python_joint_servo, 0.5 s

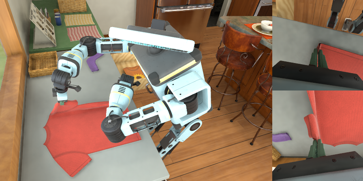R joints 115 19 -91 80 -104 95 -120, 591 -122 914, 13 -21 -97, 0 98 -21, 4. L joints 97 1 -95 123 62 -82 122, 236 -109 850, -1 -29 -96, 0 96 -29, 5. Torso joints 406. Base. Camera 511 782 1741, -28 -70 -65, -94 33 5
right.servo_j([2.007, 0.333, -1.591, 1.394, -1.812, 1.653, -2.097])
right.gripper.move(0.004)
left.servo_j([1.692, 0.011, -1.650, 2.148, 1.084, -1.436, 2.130])
left.gripper.move(0.005)
torso.move(0.406)
base.move(0.000, 0.000, 0.000)

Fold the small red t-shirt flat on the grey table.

right.servo_j([2.029, 0.156, -1.644, 1.310, -1.879, 1.696, -2.029])
right.gripper.move(0.001)
left.servo_j([1.660, 0.153, -1.663, 2.279, 0.960, -1.321, 2.130])
left.gripper.move(0.007)
